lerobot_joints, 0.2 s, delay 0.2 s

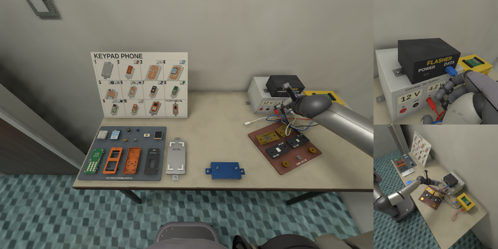R joints 139 76 32 101 -124 -43 110, 571 -383 145, 49 33 -81, 55 -83 0, 17, tips 14 18 91, 14 58 92, 5 36 62, -8 34 55. Torso joints 741. Base. Camera 125 -2 586, 61 0 -79, 0 -100 0
{"j1.pos": 138.6, "j2.pos": 76.1, "j3.pos": 31.7, "j4.pos": 100.9, "j5.pos": -123.9, "j6.pos": -42.9, "j7.pos": 110.0, "grip.pos": 21, "thumb_x.pos": 13.6, "thumb_y.pos": 17.8, "thumb_z.pos": 91.1, "index_x.pos": 14.0, "index_y.pos": 58.3, "index_z.pos": 91.7, "middle_x.pos": 5.3, "middle_y.pos": 36.4, "middle_z.pos": 62.3, "ring_x.pos": -8.2, "ring_y.pos": 33.8, "ring_z.pos": 55.3, "t1.pos": 740.9, "forward.pos": 0.0, "left.pos": 0.0, "turn_left.pos": 0.0}

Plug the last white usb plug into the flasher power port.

{"j1.pos": 135.7, "j2.pos": 75.0, "j3.pos": 29.0, "j4.pos": 93.9, "j5.pos": -98.5, "j6.pos": -26.2, "j7.pos": 73.2, "grip.pos": 14, "thumb_x.pos": 14.0, "thumb_y.pos": 20.5, "thumb_z.pos": 89.6, "index_x.pos": 14.6, "index_y.pos": 54.6, "index_z.pos": 90.1, "middle_x.pos": 5.3, "middle_y.pos": 36.9, "middle_z.pos": 61.3, "ring_x.pos": -8.3, "ring_y.pos": 34.3, "ring_z.pos": 55.1, "t1.pos": 740.9, "forward.pos": 0.0, "left.pos": 0.0, "turn_left.pos": 0.0}
